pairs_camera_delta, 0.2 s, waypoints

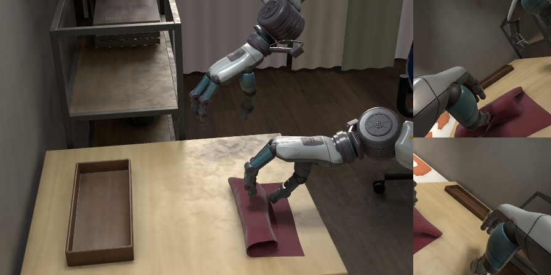R 40 -53 1383, -12 89 44, -94 4 -34, 79, tips 22 8 153, 30 108 154, 6 108 155. L 118 106 1206, -50 77 40, 86 42 28, 33, tips 21 -32 153, 30 -84 154, 6 -86 154. Camera 757, -2 -87 -49

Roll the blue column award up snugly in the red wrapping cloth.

R: position x=+0 y=+2 z=+1 rotation rx=+0.0 ry=+0.0 rz=-0.1 thumb thumb_x=+0 thumb_y=+0 thumb_z=+0 index index_x=+0 index_y=+0 index_z=+0 middle middle_x=+0 middle_y=+0 middle_z=+0 | L: position x=-6 y=-1 z=-3 rotation rx=+0.5 ry=+5.2 rz=-9.1 grip=+2 thumb thumb_x=+0 thumb_y=+1 thumb_z=+0 index index_x=+0 index_y=-2 index_z=+0 middle middle_x=+0 middle_y=+0 middle_z=+1
